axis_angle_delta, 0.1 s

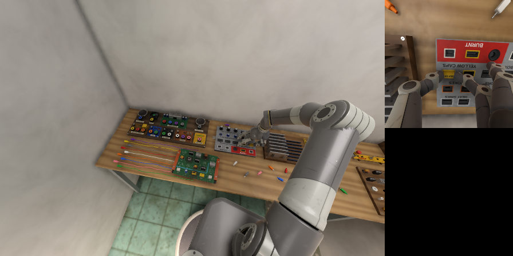R 658 50 41, -1 4 -100, -26 96 4, 19, tips 0 -22 175, 30 94 177, 0 20 177, -30 95 176. Base. Head 26 53. Camera 6 189 930, 53 26 -80, 44 -90 0

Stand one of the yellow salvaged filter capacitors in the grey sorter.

position: 0.0 0.0 0.0; gripper: 0.6; thumb: 0.0 -0.1 0.0; index: 0.0 0.0 0.0; middle: 0.0 0.1 0.0; ring: 0.0 0.0 0.0
base: 0.0 0.0 0.0
head: -0.1 0.0
